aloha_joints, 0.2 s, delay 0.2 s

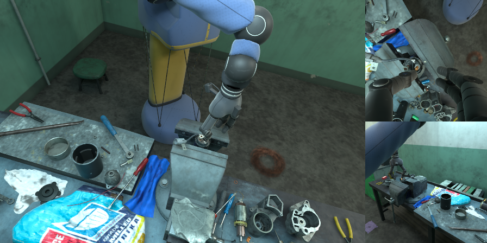R joints 131 40 -135 93 -71 28 38, 820 -392 289, 1 0 -100, -14 99 0, 44, tips 0 -32 176, 15 34 178, -15 34 178. Torso joints 641. Camera 1108 -788 861, -49 42 -76, 51 85 13
[2.280, 0.697, -2.364, 1.620, -1.245, 0.497, 0.657, 0.29, 0.000, -0.032, 0.176, 0.015, 0.034, 0.178, -0.015, 0.034, 0.178, 0.641]

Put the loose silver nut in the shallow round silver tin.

[2.299, 0.734, -2.400, 1.610, -1.248, 0.497, 0.604, 0.31, 0.000, -0.036, 0.176, 0.015, 0.034, 0.178, -0.015, 0.034, 0.178, 0.642]
